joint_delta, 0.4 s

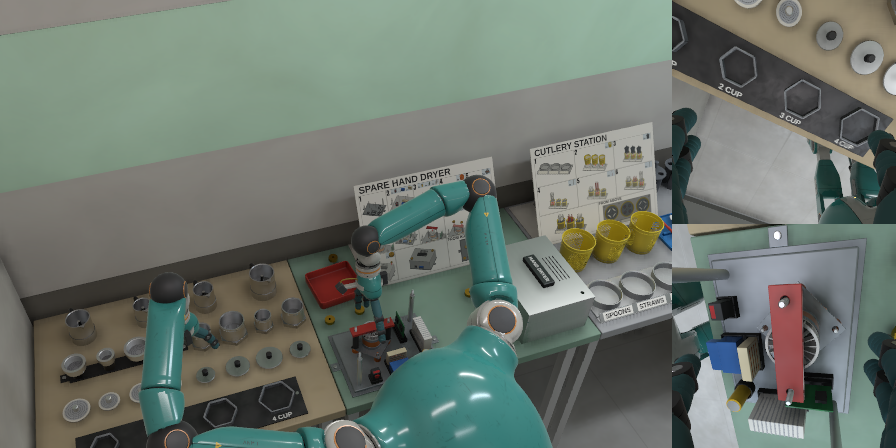R joints 138 71 -94 123 126 -78 99, 354 -117 981, -19 8 -98, 89 -41 -21, 126, tips 0 -75 146, 12 72 147, -12 72 147. L joints 125 86 -70 94 -70 110 -50, 484 328 1085, 0 0 -100, 0 -100 0, 126, tips 0 75 145, 12 -74 147, -12 -74 147. Torso joints 394. Base. Camera -430 704 2346, 55 -49 -68, -67 -74 -1

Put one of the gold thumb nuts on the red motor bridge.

R483498502429496464442481t500513500i500489499m500489499 B500500500
